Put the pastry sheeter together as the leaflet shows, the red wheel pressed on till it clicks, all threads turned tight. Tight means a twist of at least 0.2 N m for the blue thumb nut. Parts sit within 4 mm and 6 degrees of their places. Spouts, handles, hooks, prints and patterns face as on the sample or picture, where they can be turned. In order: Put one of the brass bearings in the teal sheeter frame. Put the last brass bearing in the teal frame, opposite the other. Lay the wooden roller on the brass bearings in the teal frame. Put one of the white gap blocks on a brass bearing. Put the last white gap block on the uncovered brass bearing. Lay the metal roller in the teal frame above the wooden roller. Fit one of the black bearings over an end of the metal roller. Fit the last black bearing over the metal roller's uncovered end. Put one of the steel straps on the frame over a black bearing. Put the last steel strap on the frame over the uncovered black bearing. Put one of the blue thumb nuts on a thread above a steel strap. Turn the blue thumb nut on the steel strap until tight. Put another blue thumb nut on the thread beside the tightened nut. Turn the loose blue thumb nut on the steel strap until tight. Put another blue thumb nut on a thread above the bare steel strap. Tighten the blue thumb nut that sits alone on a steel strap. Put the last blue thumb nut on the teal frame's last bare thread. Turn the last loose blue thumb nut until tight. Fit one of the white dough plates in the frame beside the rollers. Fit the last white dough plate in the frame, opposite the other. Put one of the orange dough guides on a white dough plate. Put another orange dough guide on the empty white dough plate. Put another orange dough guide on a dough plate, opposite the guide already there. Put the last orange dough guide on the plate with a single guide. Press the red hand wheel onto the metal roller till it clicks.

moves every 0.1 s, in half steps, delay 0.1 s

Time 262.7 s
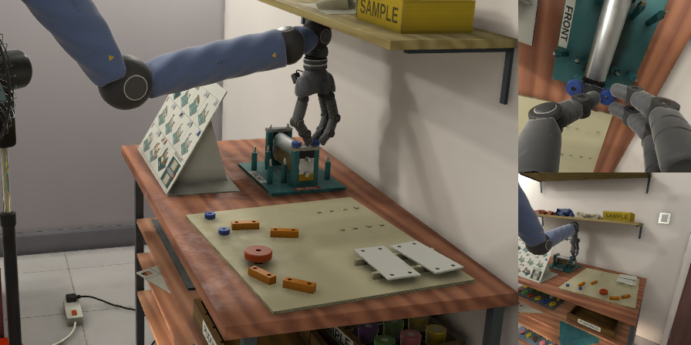C518 R541642772504600502588496547013t500482676i515518677m485517677e430595700

R498498504500604498500t500512495i500491497m500492497
R500498502500604500500
R500496502500604500500t500511495
R500498502500604498500m500493498
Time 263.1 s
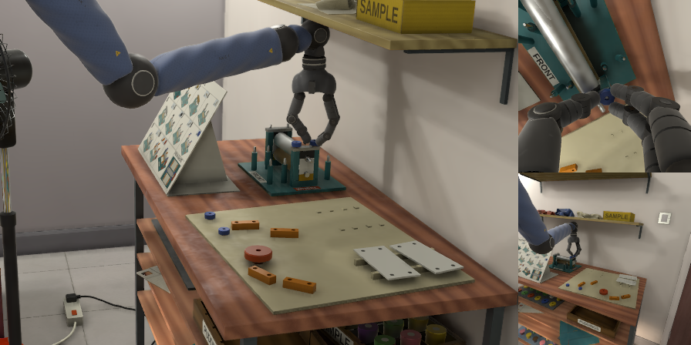C518 R541642773504600499596495472013t500482676i515518677m485517677e433593698

R502498502500604498500
R502496500500604500500
R502496500500604500500t500513495i500490496m500491497e526470523
R502498498498604500500t500514495
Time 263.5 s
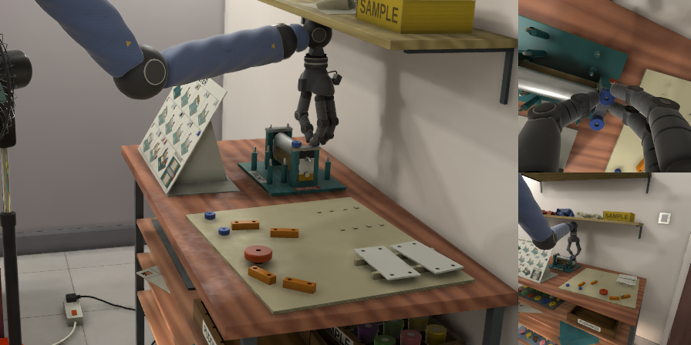C518 R542642773502600496548495412013t500482676i515517677m485517677e438589700

R500498498498602500500
R500498498500604500500
R500498496500598500500
R498498496498562500500
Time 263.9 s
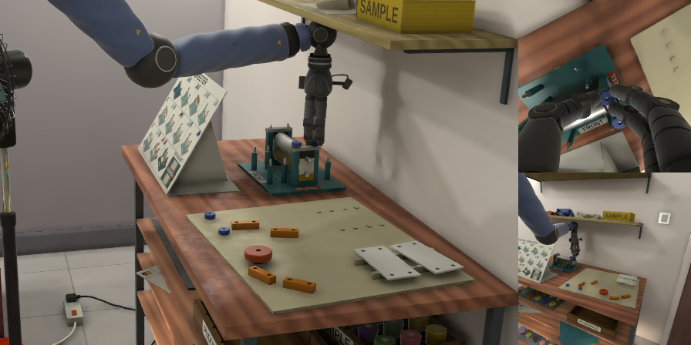C518 R543642773499600496474496404011t500483675i515516677m485517677e443583704

Rt500511496i500493498m500493498
Ri500494499
Rt500510496i500495499
Rt500507497i500496499m500495498
Rt500503499i500499499m500498499
Rt500499500i500501500m500501500
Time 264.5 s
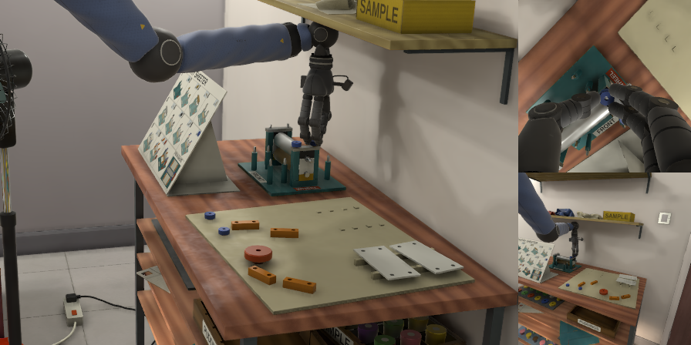C518 R543642773498600495456495410012t500482676i515516677m485517677e445580706

Rt500498500i500502500m500502500
Rt500497500i500504500m500504500
hold
Ri500503500
